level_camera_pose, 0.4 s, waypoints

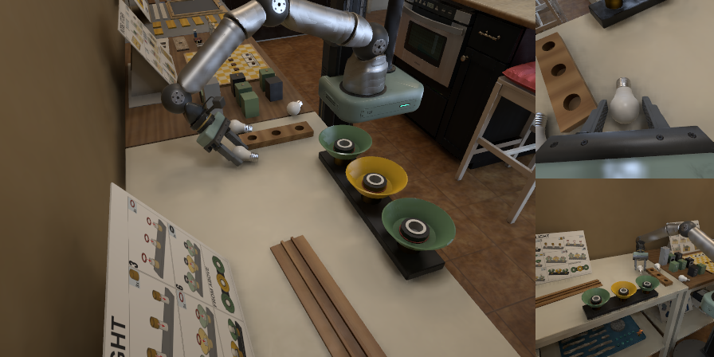R -97 583 785, 68 72 -14, -19 0 -98, 55. Base. Camera 1424, -2 65 76, 100 3 0
R476646446568572486481500402055 B500500500

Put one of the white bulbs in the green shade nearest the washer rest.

R476646446568572486480500402038
